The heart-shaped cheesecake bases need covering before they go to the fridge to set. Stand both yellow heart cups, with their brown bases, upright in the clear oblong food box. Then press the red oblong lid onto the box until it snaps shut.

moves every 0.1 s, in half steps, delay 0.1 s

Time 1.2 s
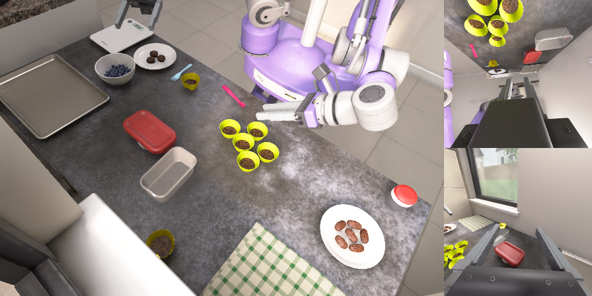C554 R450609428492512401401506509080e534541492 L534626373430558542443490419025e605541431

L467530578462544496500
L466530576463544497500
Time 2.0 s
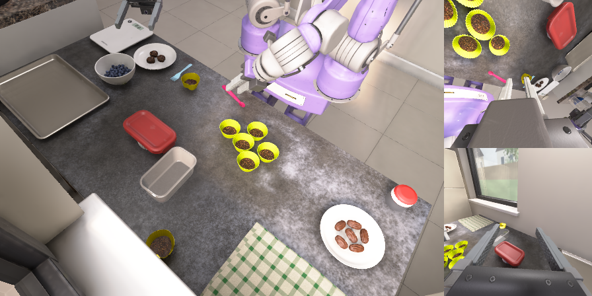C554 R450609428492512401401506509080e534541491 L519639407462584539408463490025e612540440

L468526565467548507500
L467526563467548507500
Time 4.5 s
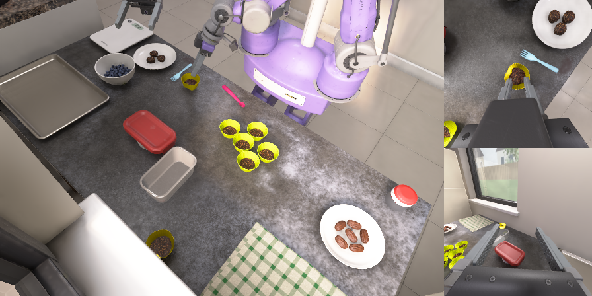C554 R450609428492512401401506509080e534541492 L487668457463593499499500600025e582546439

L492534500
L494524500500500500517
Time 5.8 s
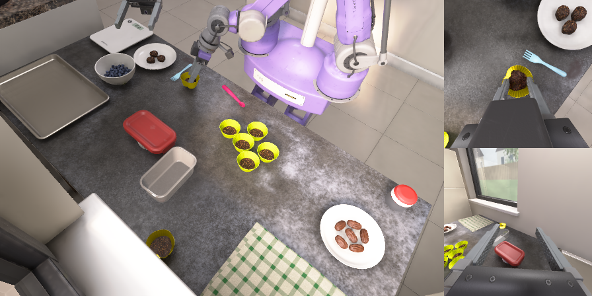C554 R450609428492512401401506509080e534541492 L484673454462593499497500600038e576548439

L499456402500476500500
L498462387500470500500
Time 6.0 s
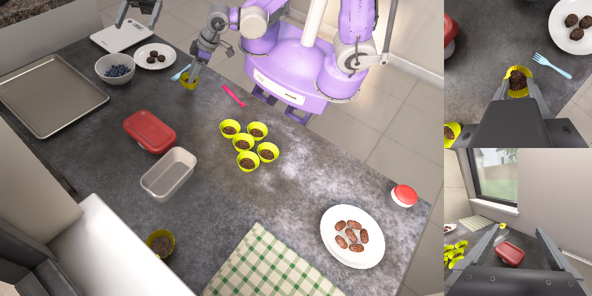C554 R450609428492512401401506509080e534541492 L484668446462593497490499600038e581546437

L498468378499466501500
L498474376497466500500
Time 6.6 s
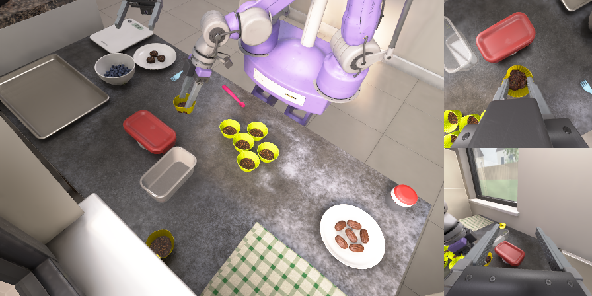C554 R450609428492512401401506509080e534541492 L484658406467593484455499589038e587545431

L498492373497468500500
L498494376499468499500
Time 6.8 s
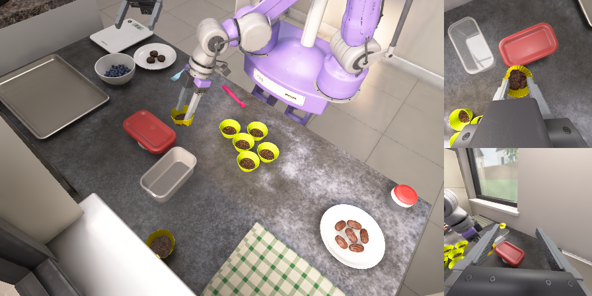C554 R450609428492512401401506509080e534541491 L483657392469593480443499582038e586546428

L498500387500470500500
L499506402499474501500
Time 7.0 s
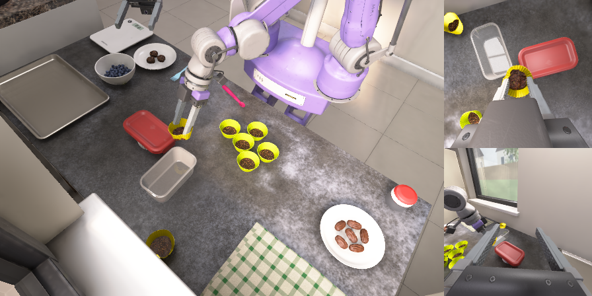C554 R450609428492512401401506509080e534541492 L483657378472593476434500575038e583548425

L499508428497480500500
L500508452497488500500
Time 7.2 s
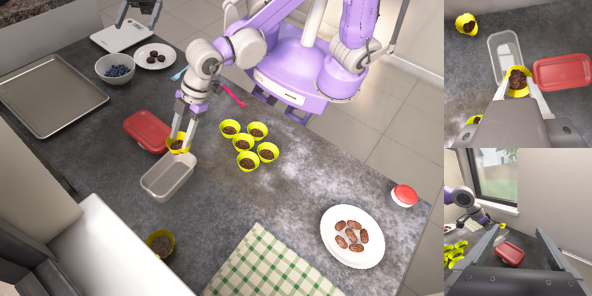C554 R450609428492512401401506509080e534541492 L483657366474593473426499568039e580550422

L500504475500494500500
L499502493500498500500
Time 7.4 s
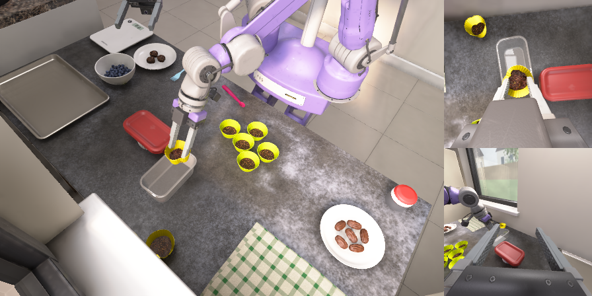C554 R450609428492512401401506509080e534541491 L483658361476593471423500564039e578552420

hold
hold
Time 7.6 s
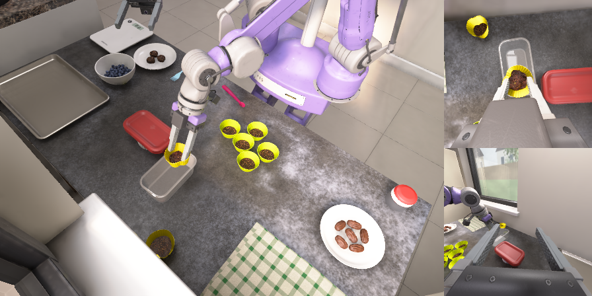C554 R450609428492512401401506509080e534541492 L483658360476593471422500563039e577552420

hold
hold
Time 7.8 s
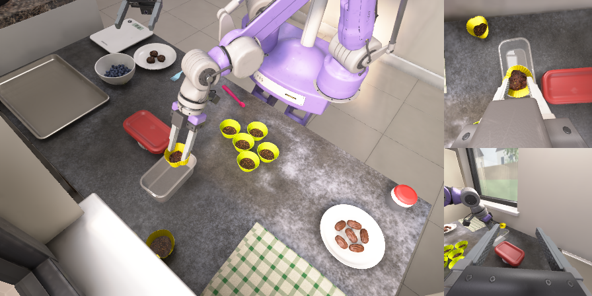C554 R450609428492512401401506509080e534541492 L483658360476593471423500563039e577552420

L499516501
L499534501
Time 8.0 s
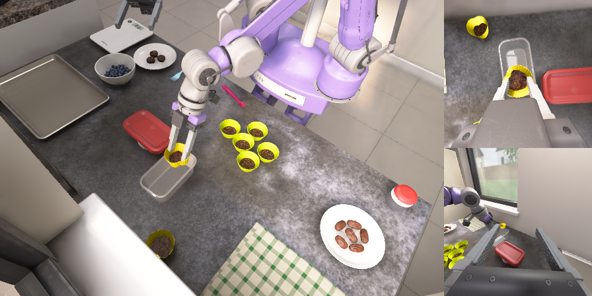C554 R450609428492512401401506509080e534541491 L483659360476593471423500563039e577552420

L499546501
L499550501
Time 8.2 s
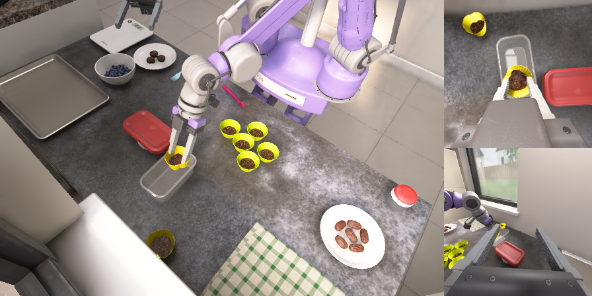C554 R450609428492512401401506509080e534541492 L483663360476593471423500563039e576553419

L500544500
L500536500
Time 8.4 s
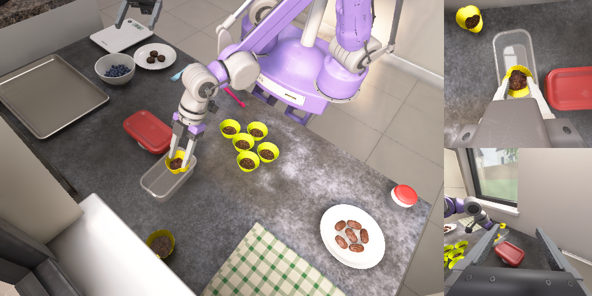C554 R450609428492512401401506509080e534541492 L483669360476593471423500563039e573555417

L500528500
L500520500
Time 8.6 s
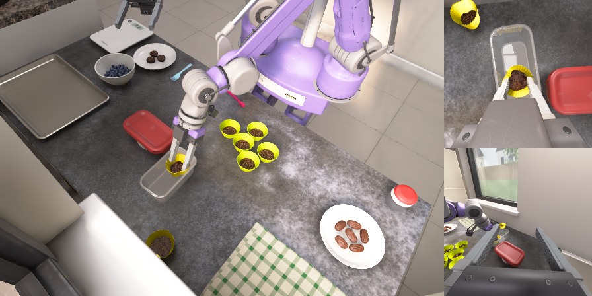C554 R450609428492512401401506509080e534541491 L483673360476593471423500563039e571557416

L500510500
hold
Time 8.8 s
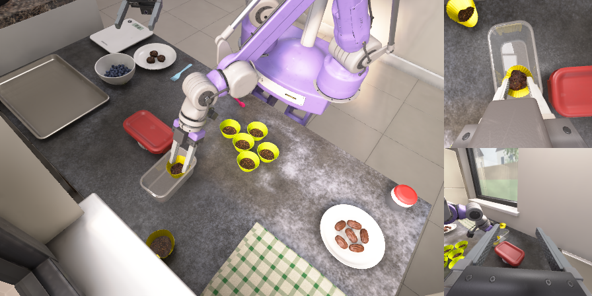C554 R450609428492512401401506509080e534541491 L483675360476593471423500563039e570558416

hold
L500500500500500500490
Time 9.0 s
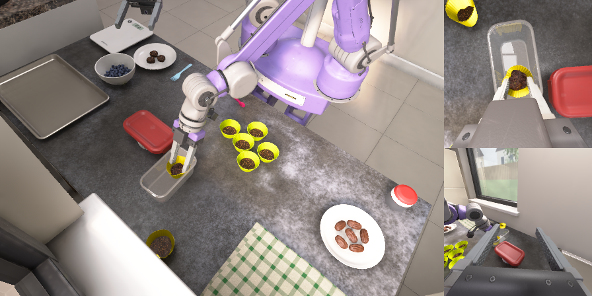C554 R450609428492512401401506509080e534541492 L483675360476593471423500563039e570558415

L500500500500500500490
L500500500500500500490
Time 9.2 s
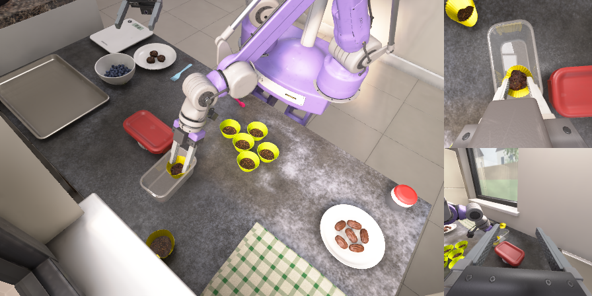C554 R450609428492512401401506509080e534541491 L483675360476593471423500563036e570558415

L500500500500500500496
hold
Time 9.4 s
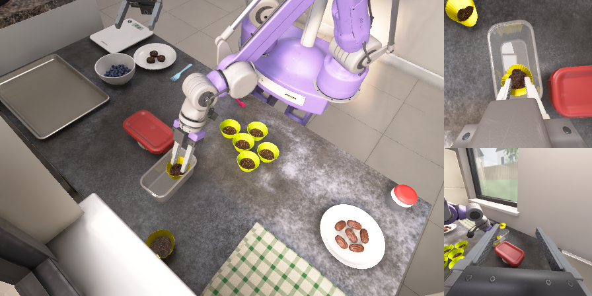C554 R450609428492512401401506509080e534541491 L483675360476593471423500563029e570558415

hold
hold
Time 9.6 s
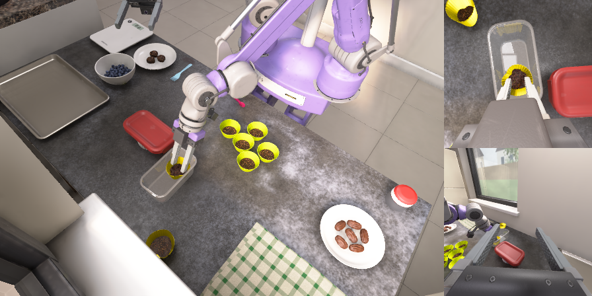C554 R450609428492512401401506509080e534541492 L483675360476593471423500563025e570558415

hold
hold
L503486503
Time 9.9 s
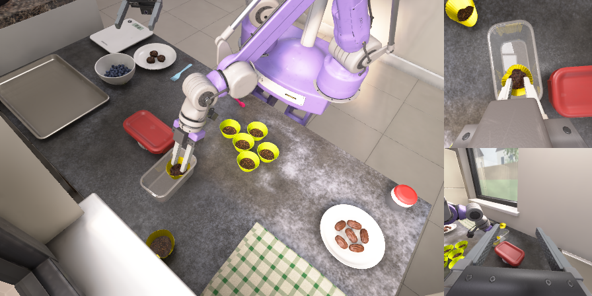C554 R450609428492512401401506509080e534541491 L483675360476593471423500563025e570558415

L504470504497500500500
L504456496
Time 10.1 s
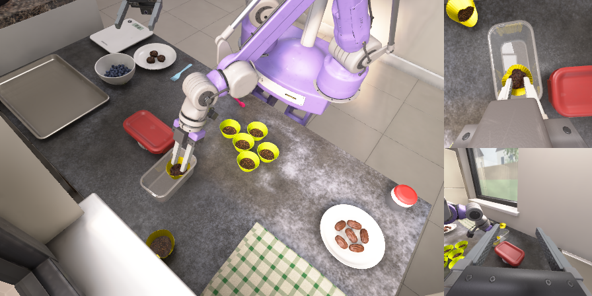C554 R450609428492512401401506509080e534541491 L483674360476593471423500563025e570557416

L504448482
L503452452499502501500
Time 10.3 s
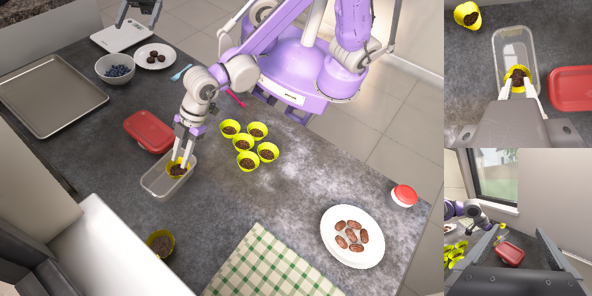C554 R450609428492512401401506509080e534541492 L483669360476592470423501563025e573555417

L499460422496504504500
L495474398493504507500
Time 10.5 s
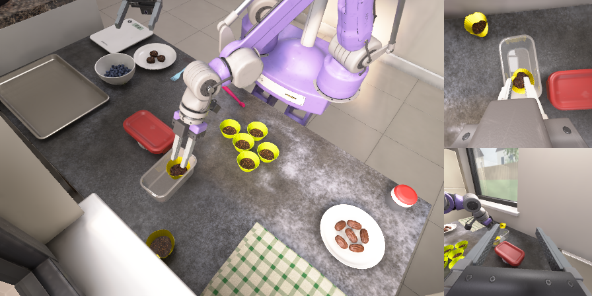C554 R450609428492512401401506509080e534541491 L484663355476592470423501564025e575554417

L494486383493506507500
L492496378493506507500
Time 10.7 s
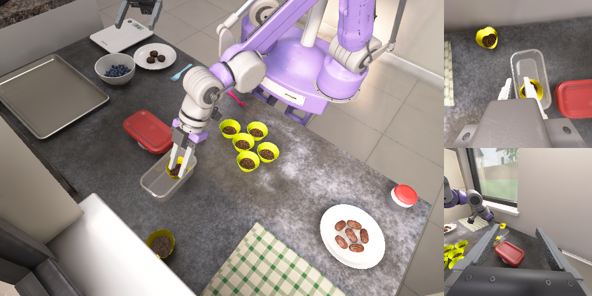C554 R450609428492512401401506509080e534541492 L483660344473591468424500565025e575555414

L491504380491506508500
L488510391490506507500
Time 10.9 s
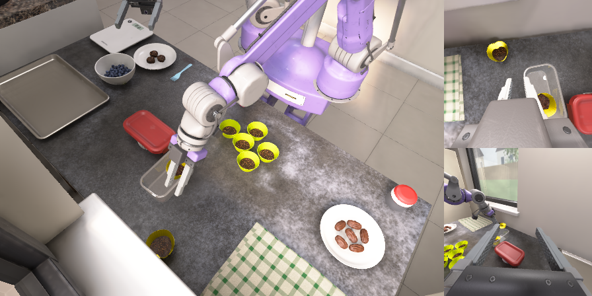C554 R450609428492512401401506509080e534541492 L482659331470589467426500567025e573559409

L488516408491506506500
L489518432494504506500
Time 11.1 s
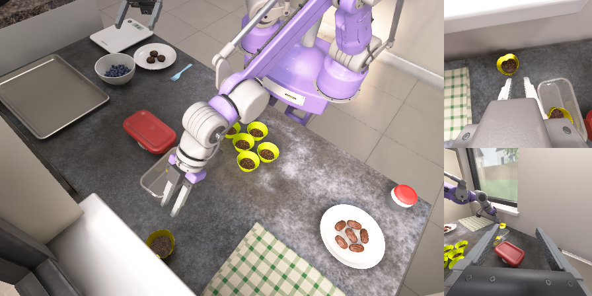C554 R450609428492512401401506509080e534541492 L481661318467588465427500569025e571563403

L490518456496502504500
L493510479
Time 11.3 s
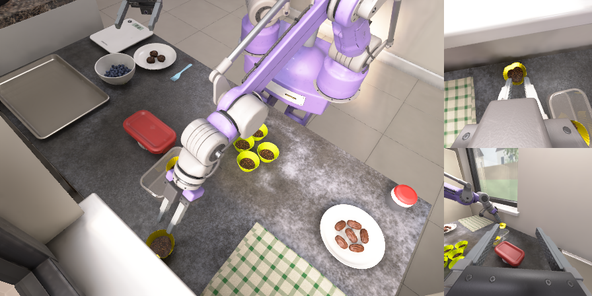C554 R450609428492512401401506509080e534541492 L480663310465586464428500570025e570568399

L497504494
hold
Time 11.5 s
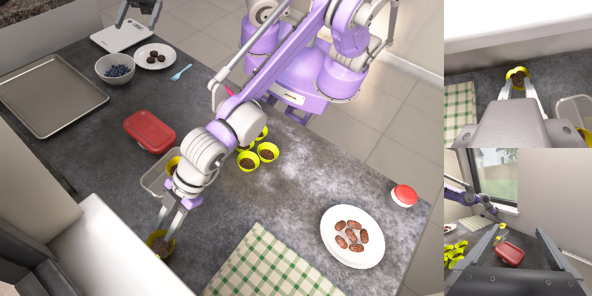C554 R450609428492512401401506509080e534541491 L479664307464585463429500570025e569570398

hold
L497514497
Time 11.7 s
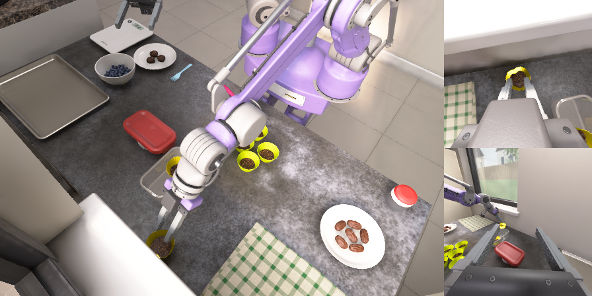C554 R450609428492512401401506509080e534541492 L479664307464585463429500570025e569570398

L492530494
L489540491501500499500
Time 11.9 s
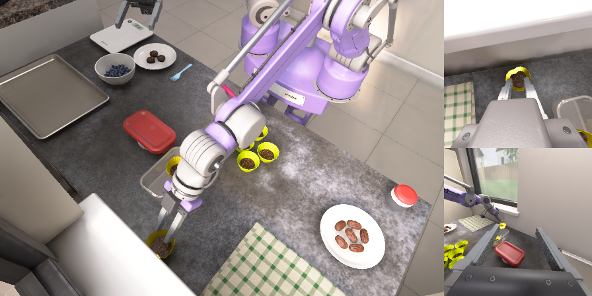C554 R450609428492512401401506509080e534541491 L479666307464585463429500570025e568571397

L489542491
L493536493
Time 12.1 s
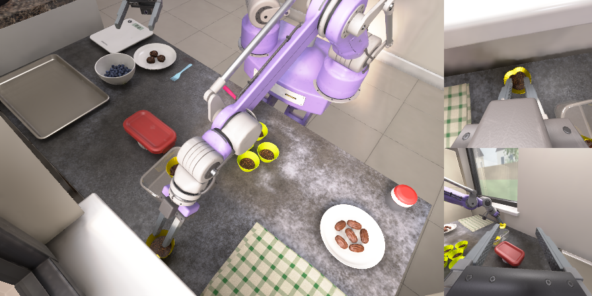C554 R450609428492512401401506509080e534541492 L477671306464586463429500570025e566574396

L496526496500500500517
L499514499
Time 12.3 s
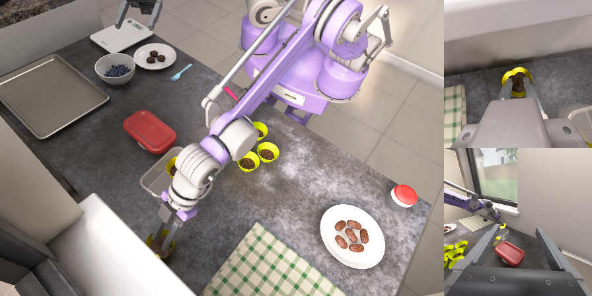C554 R450609428492512401401506509080e534541492 L477675305464586463429500570025e565577394

hold
hold
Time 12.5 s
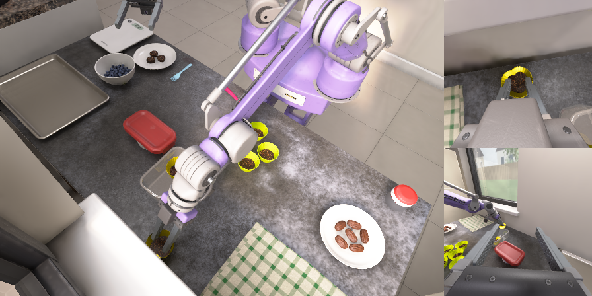C554 R450609428492512401401506509080e534541492 L476676305464586463429500570036e564578394

L500500500
hold
hold
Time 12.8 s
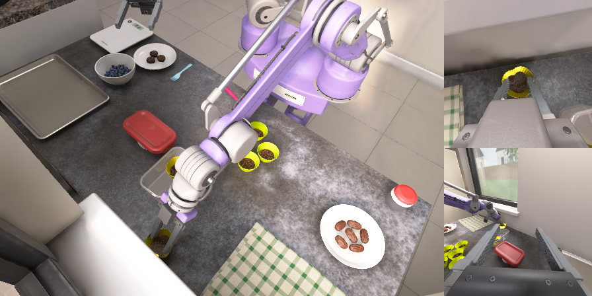C554 R450609428492512401401506509080e534541492 L476676305464586463429500570038e564578394

hold
hold
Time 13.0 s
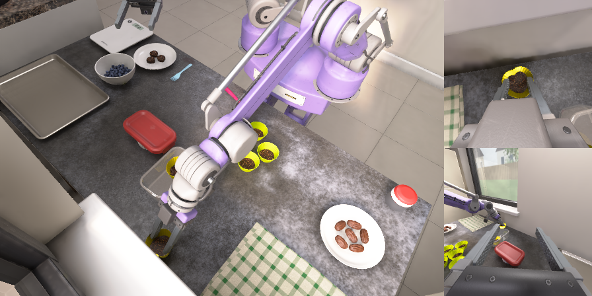C554 R450609428492512401401506509080e534541491 L476676305464586463429500570038e564578394

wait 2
L500484503
L499466510
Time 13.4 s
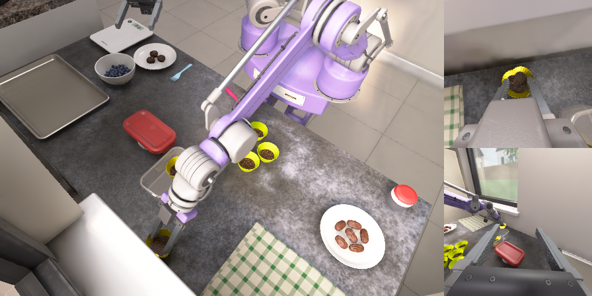C554 R450609428492512401401506509080e534541491 L476676305464586463429500570038e564578394

L497450525500498500500
L495438541500494500500
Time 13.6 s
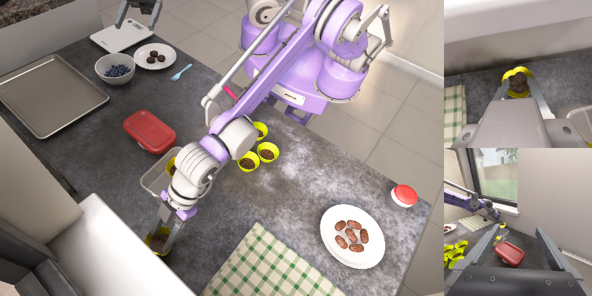C554 R450609428492512401401506509080e534541491 L476672306464586463429500570038e565576395

L493436564500492500500
L490440581500492500500
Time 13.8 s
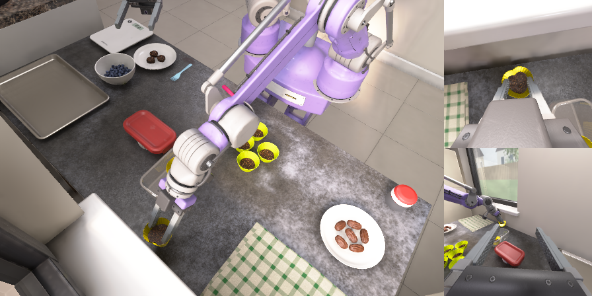C554 R450609428492512401401506509080e534541492 L476665310465586463427500569038e567571398

L488452593500492500500
L488470599500492500500
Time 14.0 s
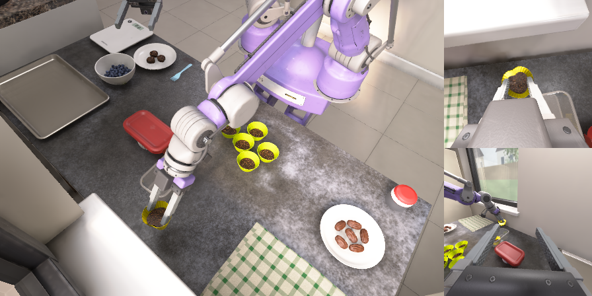C554 R450609428492512401401506509080e534541491 L475659319466586461425500566038e569565404

L488490593500492500500
L490504581500492500500
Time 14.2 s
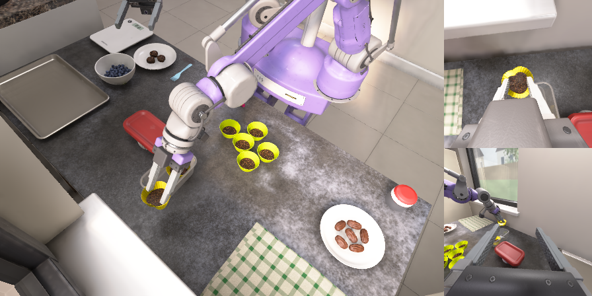C554 R450609428492512401401506509080e534541491 L473655330467586460423500564038e571560410

L493512558500494500500
L496516538
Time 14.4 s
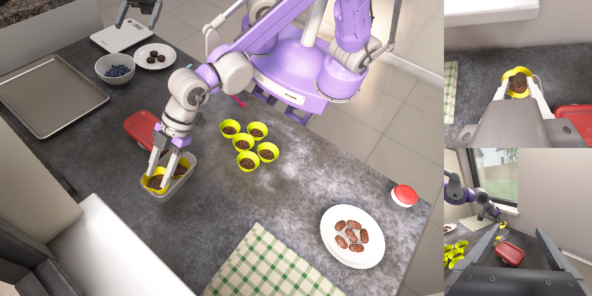C554 R450609428492512401401506509080e534541491 L472655340469586459421500562038e571558414

L498512518
hold
